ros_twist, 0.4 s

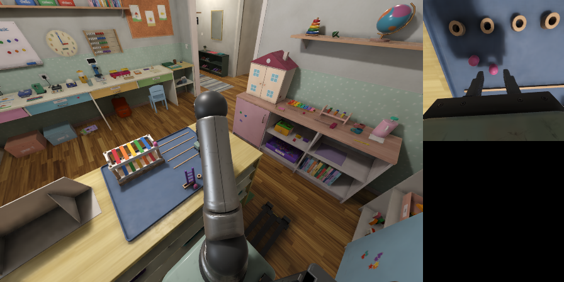R 492 -293 53, 0 0 -100, 0 100 0, 40. Base. Camera -6 94 733, 55 -50 -67, -67 -74 0

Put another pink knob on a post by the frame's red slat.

twist: {linear: {x: -0.001, y: 0.000, z: -0.073}, angular: {x: 0.00, y: 0.00, z: 0.00}}
gripper: {position: 0.040}
cmd_vel: {linear: {x: 0.000, y: 0.000}, angular: {z: 0.000}}
